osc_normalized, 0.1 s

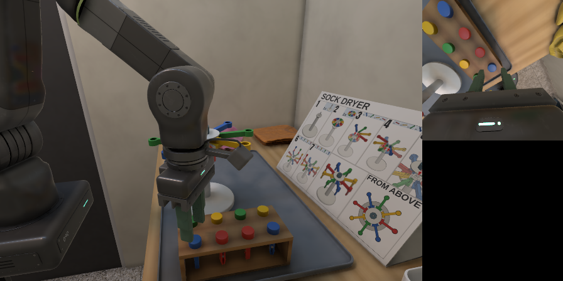R 468 -222 121, 0 0 -100, -50 -87 0, 38. Base. Camera 461 -539 396, 13 92 -36, 99 -16 -4

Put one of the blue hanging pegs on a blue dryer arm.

[0.000, 0.005, -0.024, 0.000, 0.000, 0.000, 0.32, 0.000, 0.000, 0.000]
